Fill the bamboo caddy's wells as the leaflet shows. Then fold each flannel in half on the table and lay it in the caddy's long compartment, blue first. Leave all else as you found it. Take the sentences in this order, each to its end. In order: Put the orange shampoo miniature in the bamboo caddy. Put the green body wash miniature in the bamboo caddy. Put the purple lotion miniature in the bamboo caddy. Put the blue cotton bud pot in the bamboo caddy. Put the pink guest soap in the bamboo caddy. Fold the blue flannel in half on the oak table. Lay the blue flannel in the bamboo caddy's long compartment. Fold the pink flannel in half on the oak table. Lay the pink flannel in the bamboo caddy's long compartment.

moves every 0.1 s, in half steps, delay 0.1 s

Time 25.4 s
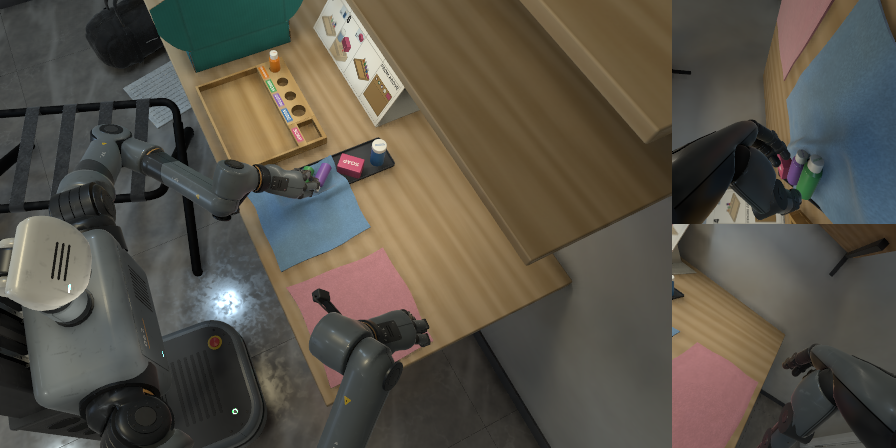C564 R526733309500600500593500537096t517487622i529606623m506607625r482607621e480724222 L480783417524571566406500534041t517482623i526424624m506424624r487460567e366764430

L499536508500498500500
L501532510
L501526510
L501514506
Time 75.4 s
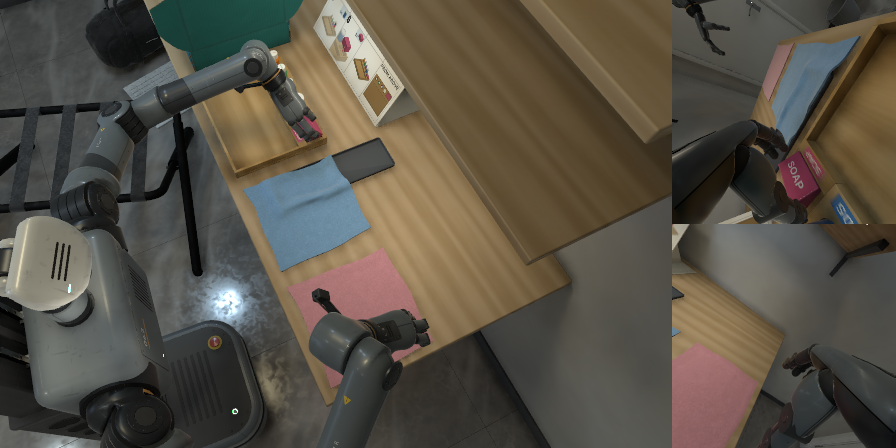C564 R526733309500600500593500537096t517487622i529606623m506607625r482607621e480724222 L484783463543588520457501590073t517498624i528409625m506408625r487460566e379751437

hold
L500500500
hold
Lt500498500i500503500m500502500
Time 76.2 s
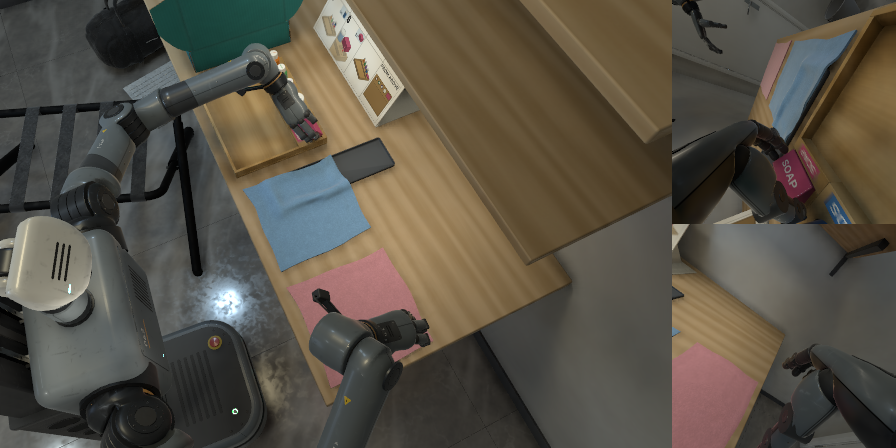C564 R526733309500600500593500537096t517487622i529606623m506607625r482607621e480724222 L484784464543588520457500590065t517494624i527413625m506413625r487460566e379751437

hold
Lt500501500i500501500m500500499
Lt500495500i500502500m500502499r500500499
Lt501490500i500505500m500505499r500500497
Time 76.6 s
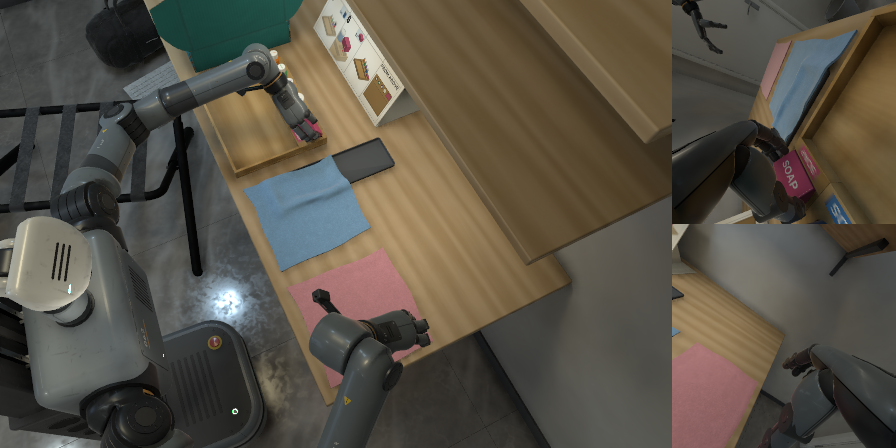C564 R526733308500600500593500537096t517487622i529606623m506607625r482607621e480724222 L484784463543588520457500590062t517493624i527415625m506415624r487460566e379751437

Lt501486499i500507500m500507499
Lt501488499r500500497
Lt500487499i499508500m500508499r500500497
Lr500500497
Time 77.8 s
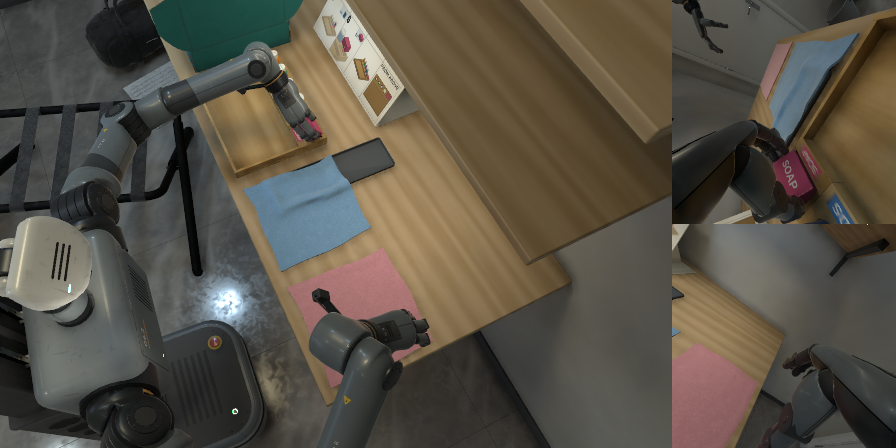C564 R526733309500600500593500537096t517487622i529606623m506607625r482607621e480724222 L484783464539590519457500590059t516491624i527416625m506415624r487459557e381750438

L502494500493500515500
L500494498492500517500
L500494498492500517500
L502494498493500515500
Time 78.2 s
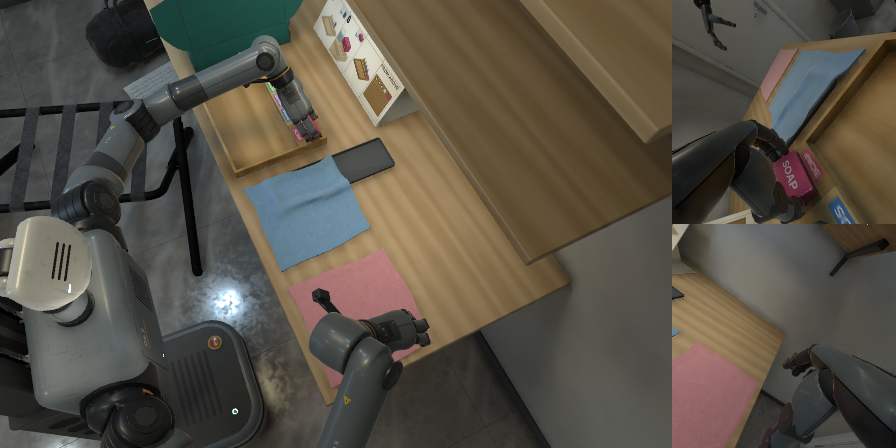C564 R526733309500600500593500537096t517487622i529606623m506607625r482607621e480724222 L484782464528595513456500590059t516492623i527416625m506416624r486457556e388748438

L504496500495500516500
L504498500495500514500t501488500i500506500m500506500
L504498500493500513500
L504498500493502513500t501489500
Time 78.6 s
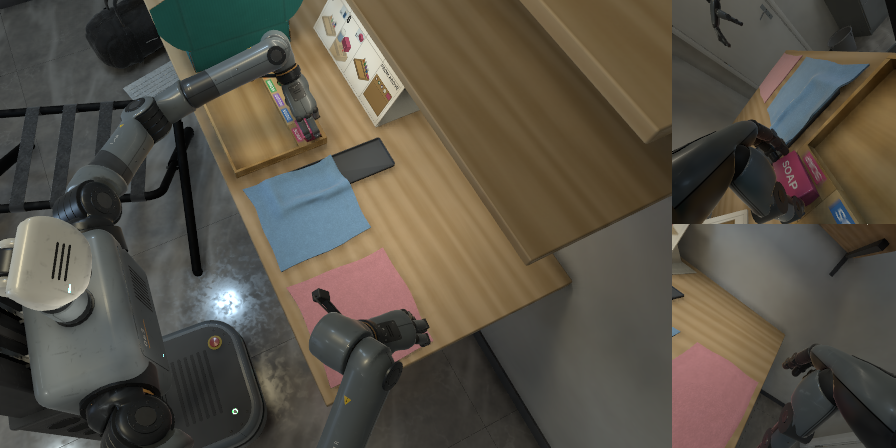C564 R526733309500600500593500537096t517487622i529606623m506607625r482607621e480724222 L484781464518598509456500590059t516492623i527416625m506416625r486457556e396745437

L504500498495502514500t501488500m500506499
L502498500495500512500
L502498500497500508500
Lt501492500i500500499m500506499
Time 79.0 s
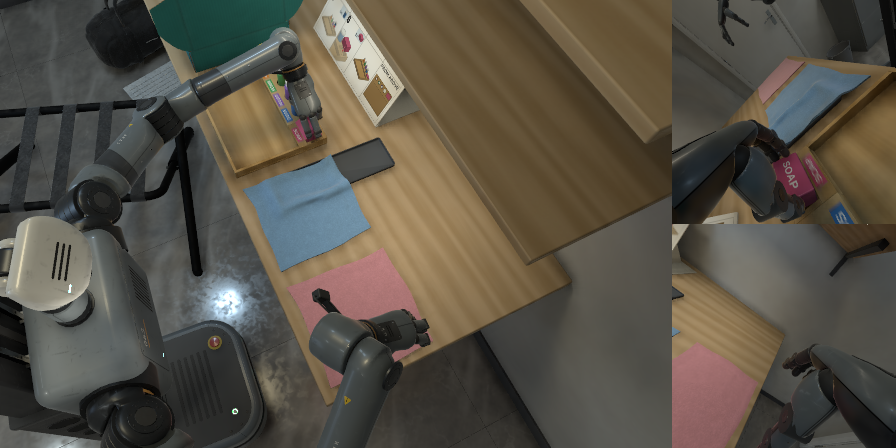C564 R526733309500600500593500537096t517487622i529606623m506607625r482607621e480724222 L484781464509600504457500590056t517490624i526421625m506414625r486457556e402744436

Lt500494500i500498500m500506499
Lt500495500i500497500m500505499
Lr500500501
Li500499500m500506499
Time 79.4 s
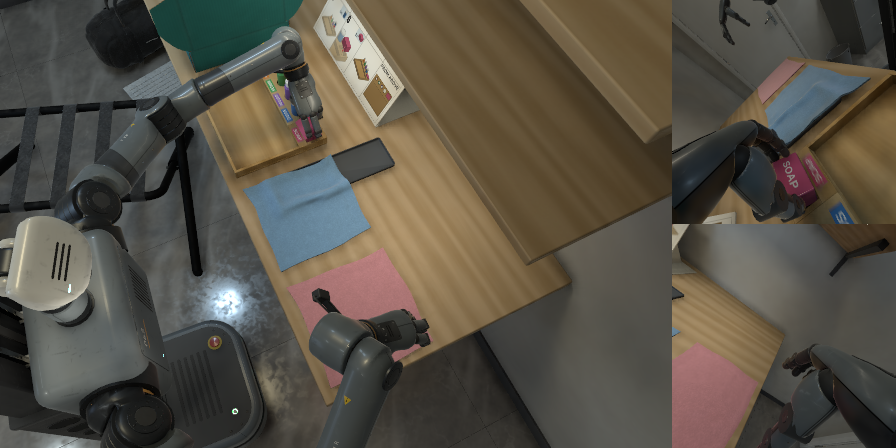C564 R526733309500600500593500537096t517487622i529606623m506607625r482607621e480724222 L484781464508600504457500590058t517491624i527419625m506414625r486457556e402743436

Lt500493500i500501500m500507499
L500498498t500492499i500503500
Lt500490499i500504500m500508499
Lr500500499
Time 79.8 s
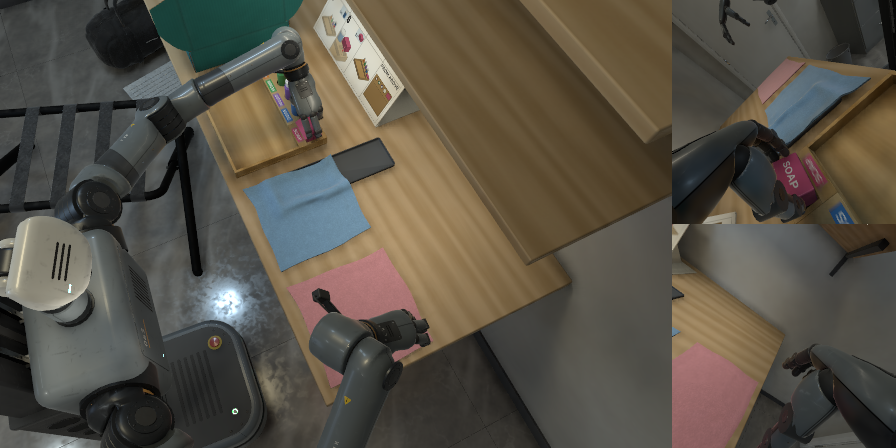C564 R526733309500600500593500537096t517487622i529606623m506607625r482607621e480724222 L484781464508600504457500590057t517491624i527420625m506415625r486457557e402744436

Lt500491500i500501500m500506499
Lt500494500i500498500m500505499
L500498498498500502500t500497500i500496500m500504500r500500501
L500498500498500504500t500498500m500503500r500501502
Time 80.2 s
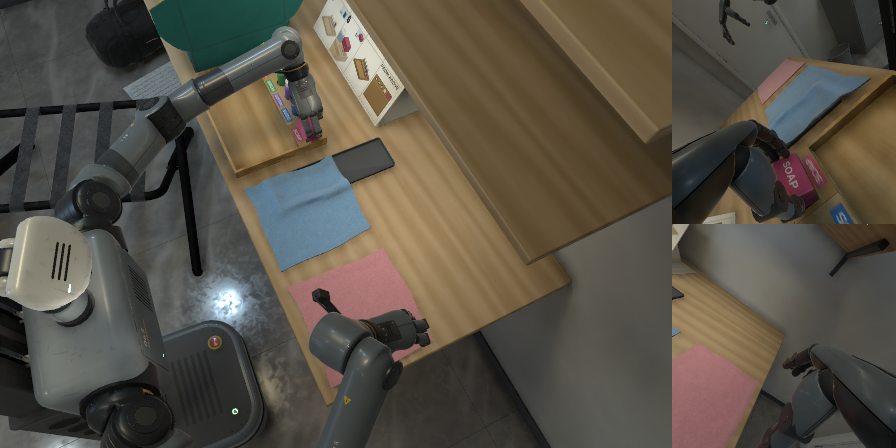C564 R526733309500600500593500537096t517487622i529606623m506607625r482607621e480724222 L484781464508600504457500590057t517491624i527421625m506414625r486457556e403743436

L500498500497500508500i500499500m500504500r500501503
L500498500495500510500t500495500i500502500m500506499
L502498500495500508500t500492500i500503500m500507499r500500501
L502500502497500508500t500491500i500503500r500499499
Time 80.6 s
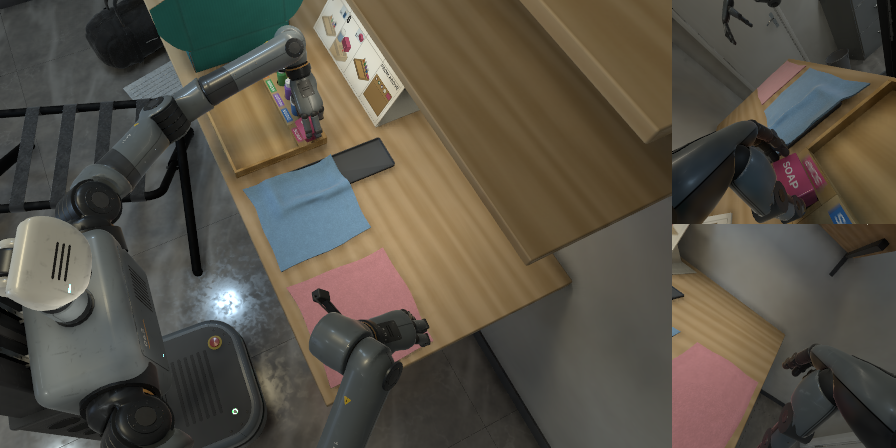C564 R526733309500600500593500537096t517487622i529606623m506607625r482607621e480724222 L484781464502600501457500590058t517491624i527419625m506415625r487458559e407742435

L502500502497500510500t500490500i500503500m500508499r500499498
L502502500495500510500t500492500m500507499
L502502500495500508500t499493500i500501500
L502502500497500508500t499495500i500499500m500506500
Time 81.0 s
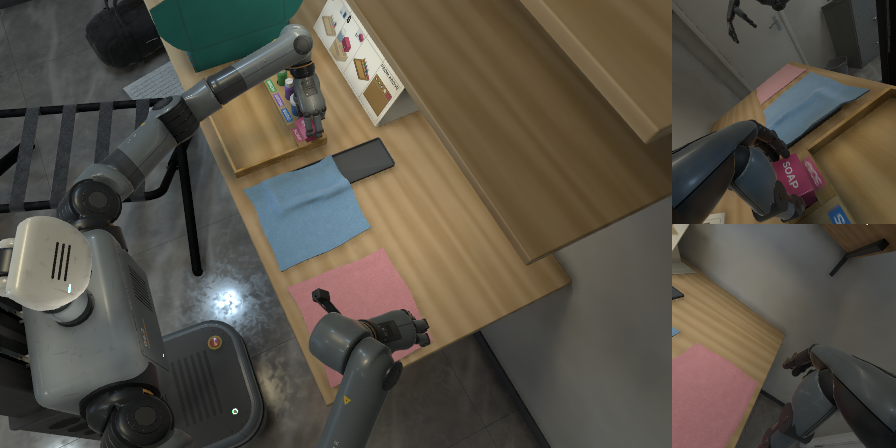C564 R526733309500600500593500537096t517487622i529606623m506607625r482607621e480724222 L485781464496600498456500590056t517491624i526422625m506415625r486457557e413739433

L502504500497500508500r500501501
L502508500t500495500r500501502
L502508500500500504500t501494500m500506499
Lt502492500
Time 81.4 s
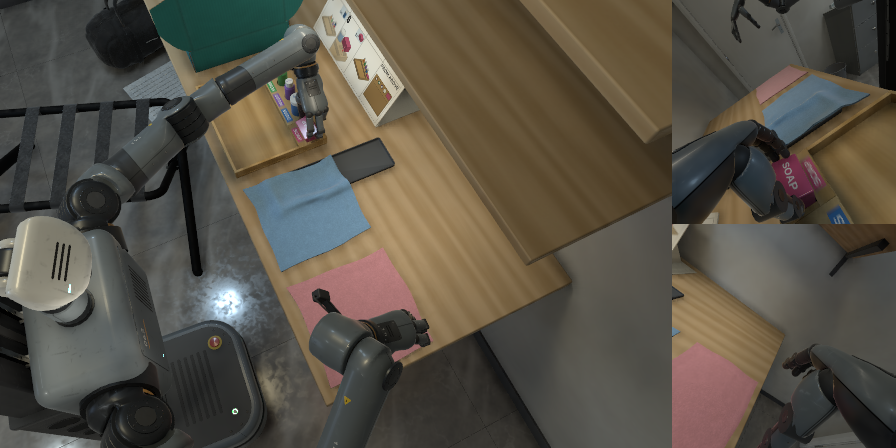C564 R526733309500600500593500537096t517487622i529606623m506607625r482607621e480724222 L485782465492600496456500590057t516492624i526421625m506415625r487458559e419737431

Li500501500m500506499r500500499
Lt502491500
hold
L500502500r500499499
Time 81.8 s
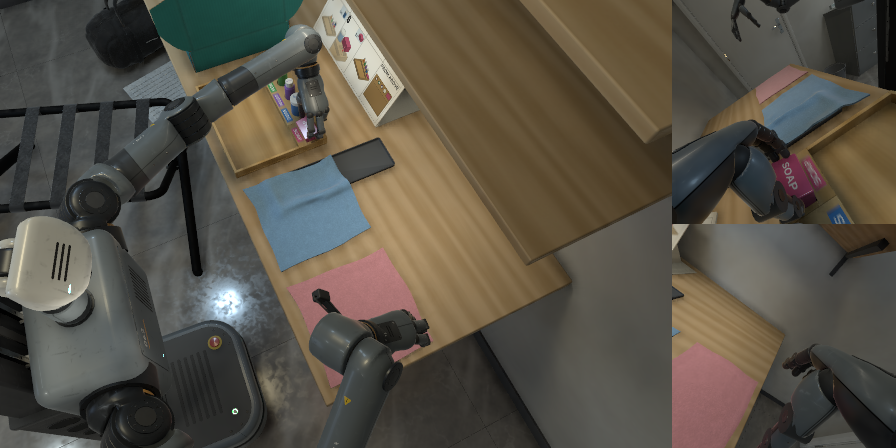C564 R526733309500600500593500537096t517487622i529606623m506607625r482607621e480724222 L485782465491600496456500590057t516492624i526421625m506416625r487458558e419737431

L502502502
L504502502
L506504503
L504504502
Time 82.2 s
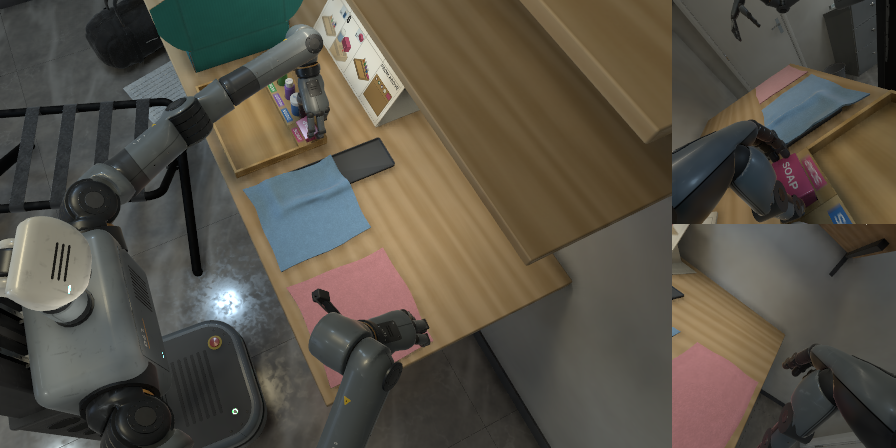C564 R526733308500600500593500537096t517487622i529606623m506607625r482607621e480724222 L486783465491599496456500590056t517491624i526421625m506415625r486457557e421735429

hold
hold
L502500500t500496500m500503500
Lt500501500i500501500m500501500
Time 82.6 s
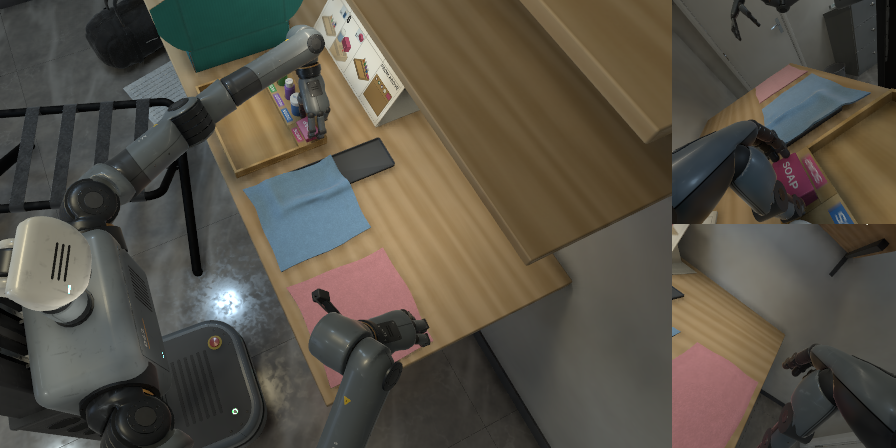C564 R526733309500600500593500537096t517487622i529606623m506607625r482607621e480724222 L486783465491599496456500590056t517491624i526421625m506415625r486457557e422735429

L502498500i500499500m500499500
L502498500t500502500i500498500m500498500
Lt500503500i500495500m500497500r500500501
Lt500504500i501490500m500496499r500501504
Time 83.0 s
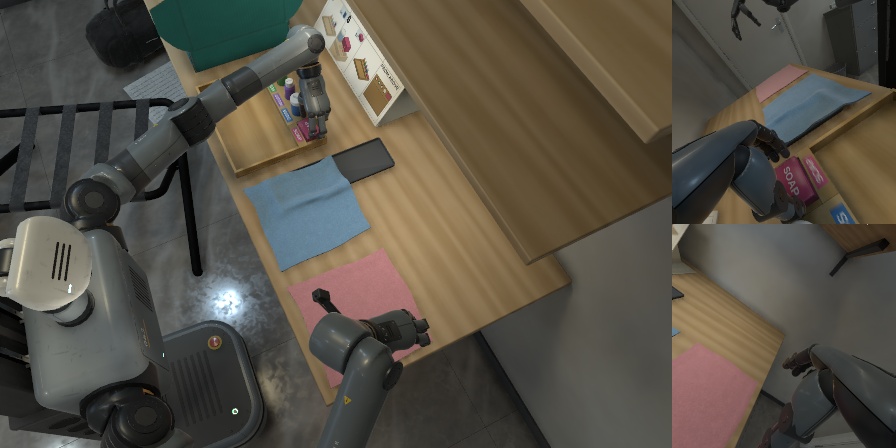C564 R526733309500600500593500537096t517487622i529606623m506607625r482607621e480724222 L486783465491600496456500590061t517493624i527419625m506413626r486457558e422735429

Lt500502500r500502506
Lr500502507
hold
Lr500501503
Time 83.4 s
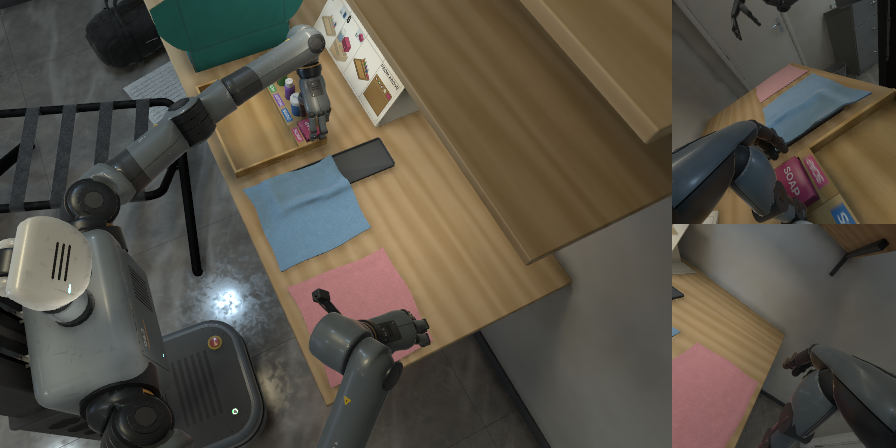C564 R526733309500600500593500537096t517487622i529606623m506607625r482607621e480724222 L486783465491600496456500590068t517495624i527411625m506410625r487459565e422735429

hold
Rr500499500 Lr500500501
Rr502480501
Rr504449488
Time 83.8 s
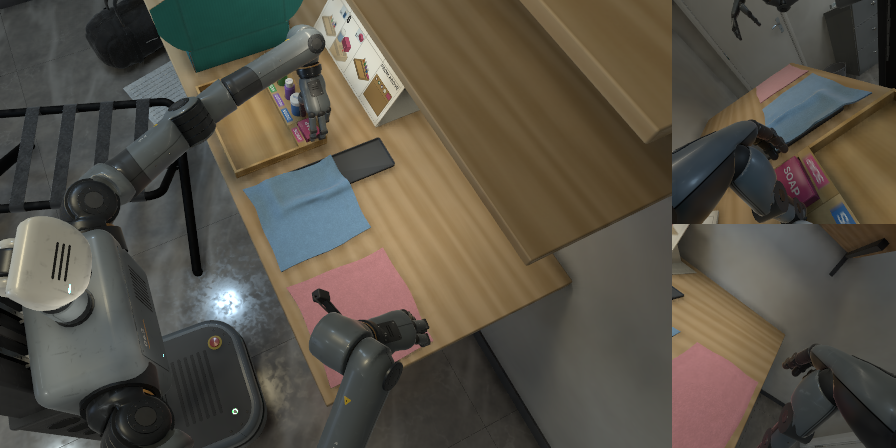C564 R526733309500600500593500537096t517487622i529606623m506607625r482606621e480724222 L486783465491600496456500590068t517496624i527411625m506410625r487460566e422735429

Rr505438458
Rr503458448
Rr501485461
hold
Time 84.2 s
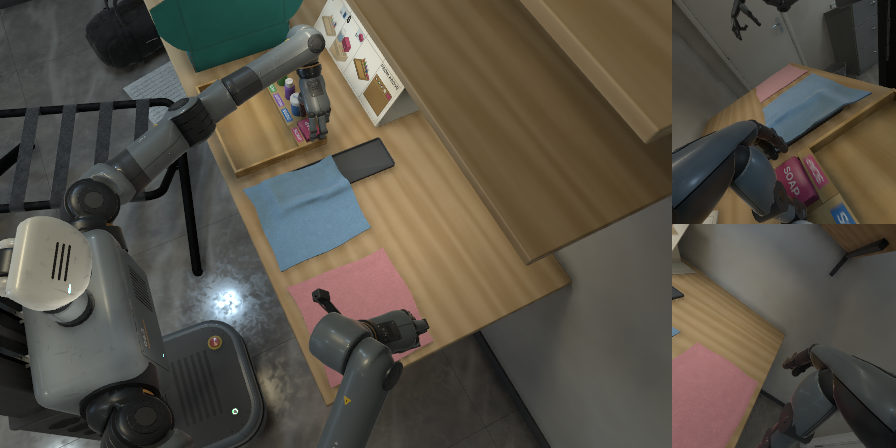C564 R526733309500600500593500537096t517487622i529606623m506607625r487541577e480724222 L486783465491600496456500590068t517496624i527411625m506410625r487460567e422735429

Rr500500495
R500502502t500503501i500498501m500497500 L500496498i500502500m500503500
R499508514t500508502i499492501m500492500 L503476494t500494500i499508500m500508500
R498514528t500512502i499489501m500488500r500500499 L505456488t500490500i499512500m500512500
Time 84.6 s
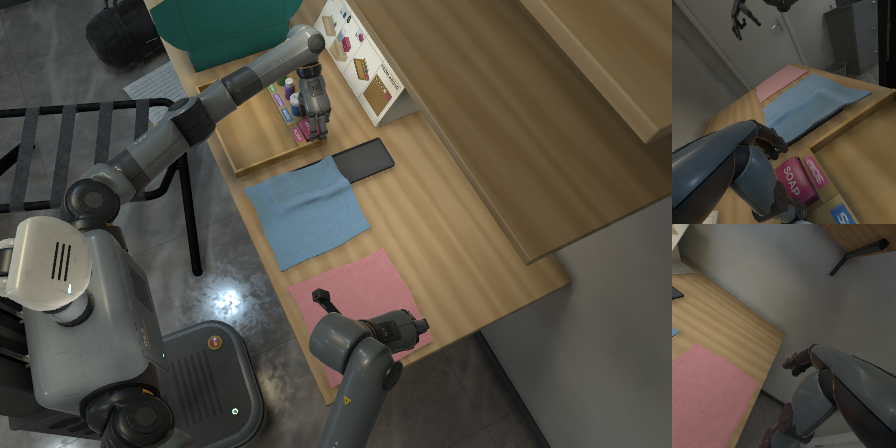C564 R526734309500600500593500537096t517488622i529605624m506605625r487540567e481724223 L486782465491600496456500590067t517495624i527412625m506412625r487460567e421735430

R496522542t500511501i499488500m500488500 L510446483500490498500t500490500i499512500m500512500
R495532554500498500500t500511500i499489500m500488500 L512448477500478498500t500491500i499512500m500512500e450510526
R494536564t500509500i499488500m500488500 L512462477502470500500t500491500i499511500m500511500e444512523
R496538568t500510500i499488500m500488500 L510480477502464500500t500491500i499506500m500505500
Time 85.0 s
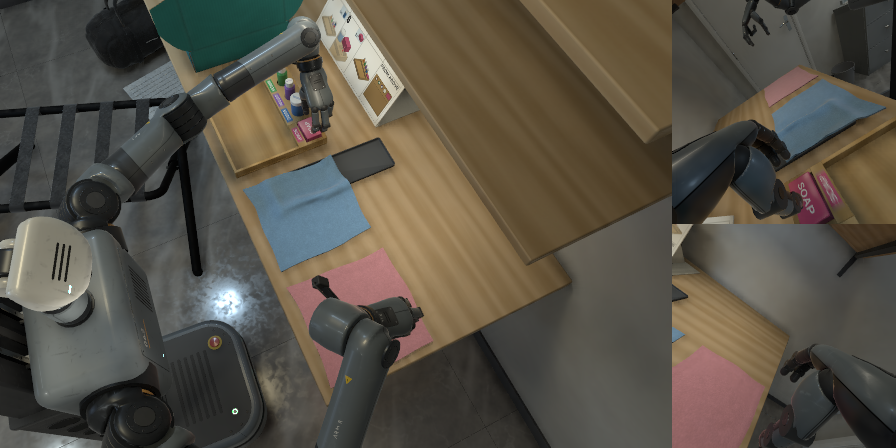C564 R525739319500600500592500538070t517503624i527589625m506590625r487540567e486727231 L489771460492600496447499585040t517484624i526427625m506427625r487460567e412736434

R496540570500498500500t500511500i499489500m500488500 L510490477500462498500t500498500i500501500m500501500
R496540570t500510500i499488500m500488500 L510490477500464498500t501495499i500504499m500504499r500500499
R496538570t500509500i499488500m500488500 L512490475502462498500t500498500i500501500m500503500r500500501
R496540570502498498500t500509500i499495500m500495500 L512492475502462498500t500496499i500502499m500501499r500500501
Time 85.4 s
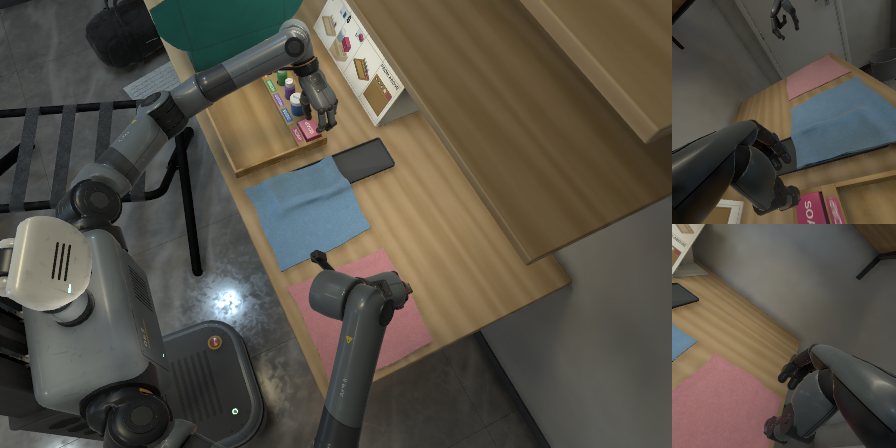C564 R524748334499600499592501539043t517515624i526574625m506575625r487540567e491730243 L491768455494600496426498567028t517477624i525433624m506432624r487460566e401740437

R494538568t500510500i500495500m500495500 L510496477502464498500t501489498i500505499m500503499r500500498
R494540570t500501499e513520559 L510502477500462498500t500498500i500501500m500501500r500500499
R496540570500498500500t500507498i499493499m500493499r500500498e510522563 L510508479500462498500t500495499i500502500m500503500r500500498
R496540568t500501500i500499500m500499500r500499500 L510510479502464500500t499503501i500497501m500498501r500500501
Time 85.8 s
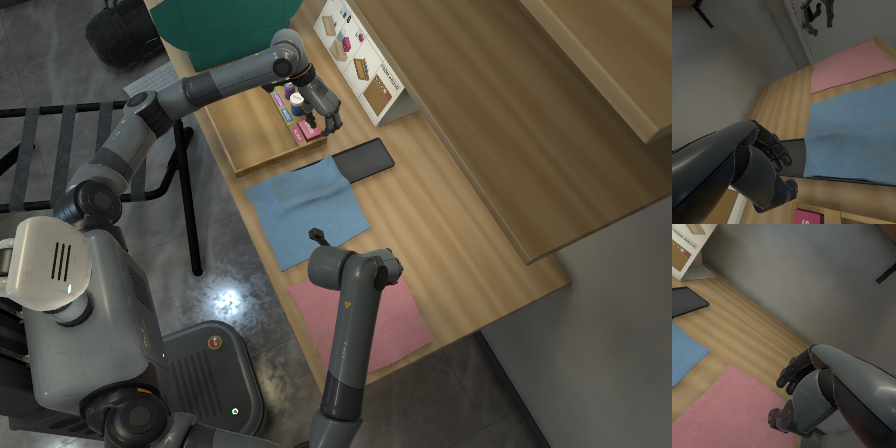C564 R523757350500600500592500540029t517523624i525567625m506568625r487540567e494734256 L494769449496600496410498543019t517471623i525436624m506435624r487460566e393743439

R496538568500498498500t500508499i500497499m500498499r500500499 L510510477502464500500
R494538570t500499500i500502500m500502500r500500501 L512512477502462498500t500503501
R494540568t500500501i500502500m500501500 L510512479502462498500i500499500e480500502
R494540568502498500500t500498501 L510512477502464500500e486500501
